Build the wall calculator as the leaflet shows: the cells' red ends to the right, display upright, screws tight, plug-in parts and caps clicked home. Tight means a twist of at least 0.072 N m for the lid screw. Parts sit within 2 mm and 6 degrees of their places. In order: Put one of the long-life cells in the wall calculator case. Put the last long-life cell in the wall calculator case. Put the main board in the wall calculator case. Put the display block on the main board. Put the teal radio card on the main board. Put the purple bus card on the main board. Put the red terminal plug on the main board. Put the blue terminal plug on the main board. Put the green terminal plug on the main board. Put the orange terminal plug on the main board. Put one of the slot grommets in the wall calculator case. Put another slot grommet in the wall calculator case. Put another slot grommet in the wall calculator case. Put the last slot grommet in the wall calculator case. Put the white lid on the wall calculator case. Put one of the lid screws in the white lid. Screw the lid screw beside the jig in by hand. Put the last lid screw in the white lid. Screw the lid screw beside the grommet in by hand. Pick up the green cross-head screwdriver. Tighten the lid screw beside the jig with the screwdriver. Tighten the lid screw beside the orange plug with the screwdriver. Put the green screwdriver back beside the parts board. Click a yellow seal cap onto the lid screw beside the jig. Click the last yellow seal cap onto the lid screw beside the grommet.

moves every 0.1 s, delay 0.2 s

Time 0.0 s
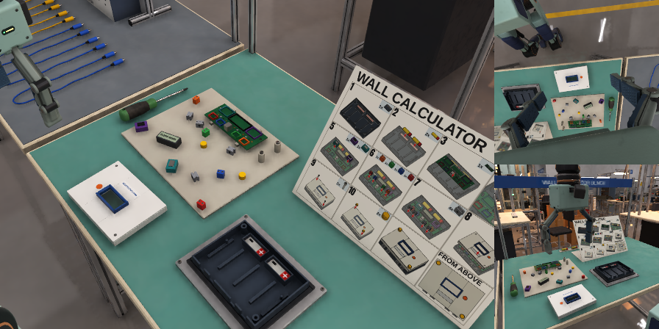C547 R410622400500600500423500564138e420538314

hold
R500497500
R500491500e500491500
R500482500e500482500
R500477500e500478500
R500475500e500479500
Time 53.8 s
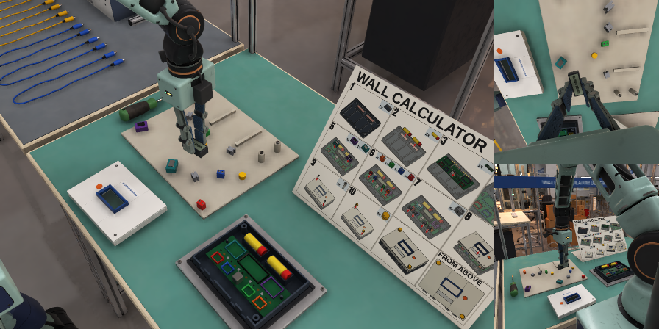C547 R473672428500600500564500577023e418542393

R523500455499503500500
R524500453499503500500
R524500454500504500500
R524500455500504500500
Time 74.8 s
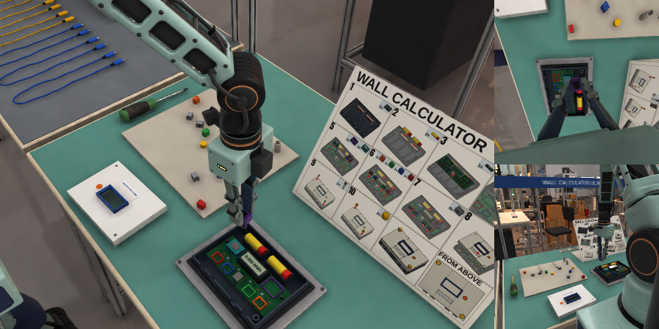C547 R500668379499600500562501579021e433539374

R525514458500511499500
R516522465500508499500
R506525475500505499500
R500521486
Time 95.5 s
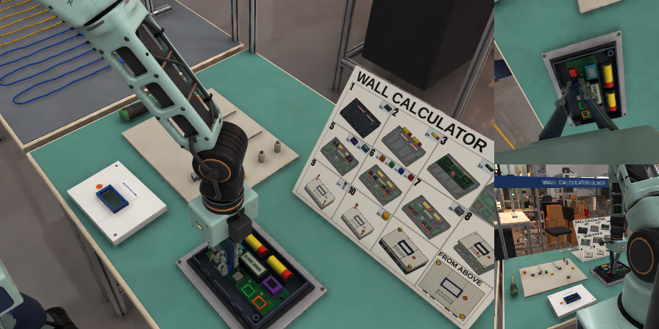C547 R491685365499600501576500565015e441543370

R500498500
R500491500
R499483502500499500506
R497478510500493500500
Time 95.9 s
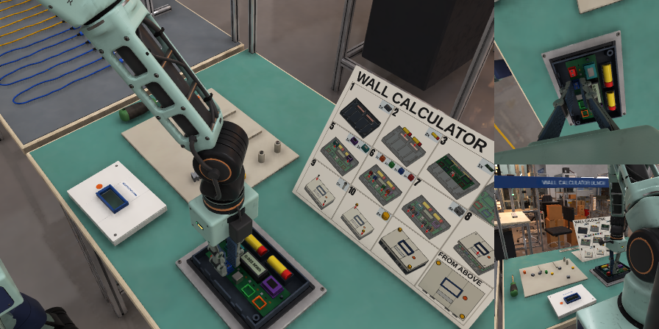C547 R491684365499600501576500565017e440543370

R497476520500487500500
R495483528500483500500
R494491534500481500500
R493496537500481500500
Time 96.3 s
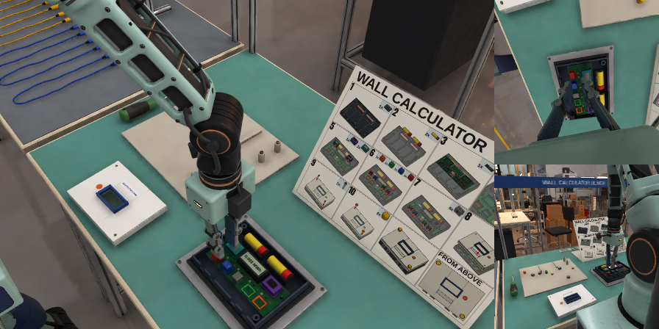C547 R490675370499600501567500575023e434538370

R494499538500481500500
R494500537500481500500
R493500538500481500500
R493500538500481500500
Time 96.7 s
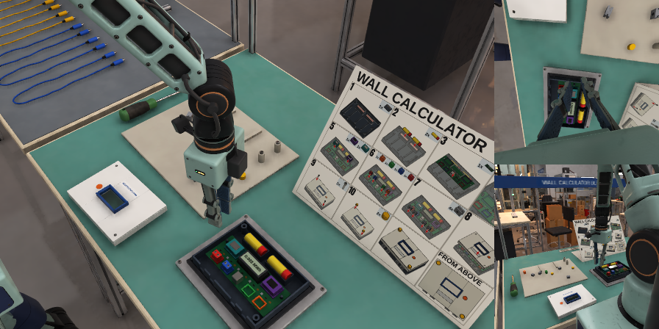C547 R487673386499600500542500591023e430537374

R493500538500482500500
R494500537501482500500
R494500538501481500500
R493501537500481500500
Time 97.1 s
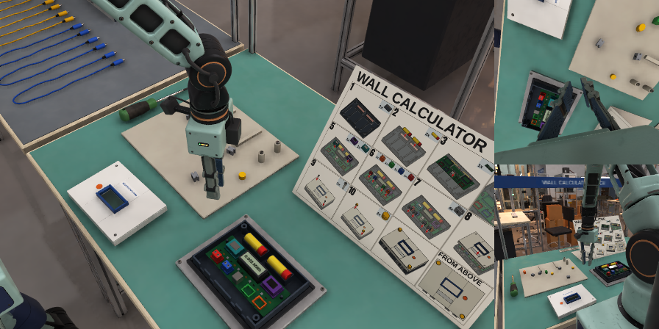C547 R484673403499600500515500599023e428539379

R493501538500481500500
R494500537501482500500
R494500537501482500500
R493500537500481500500
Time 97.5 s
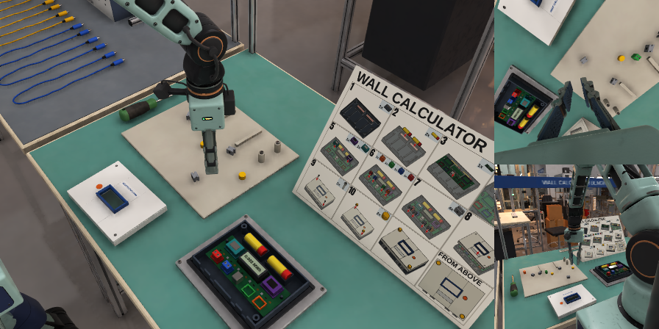C547 R481673419499600500487500599023e428542385

R493500537500481500500
R493500537501481500500
R494500537501481500500
R493501538500481500500
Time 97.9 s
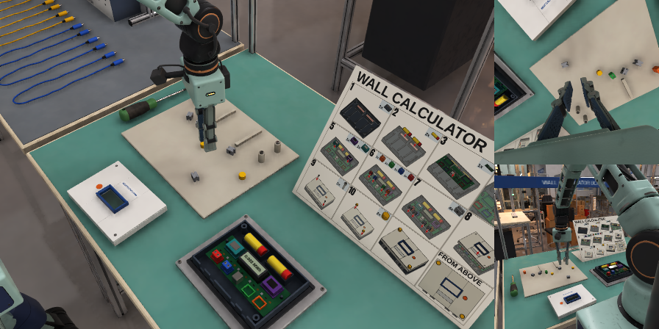C547 R478673435499600500460500591023e428546390

R494502538500482500500
R494505536501482500500
R494507531501484500500
R497509519501490500500
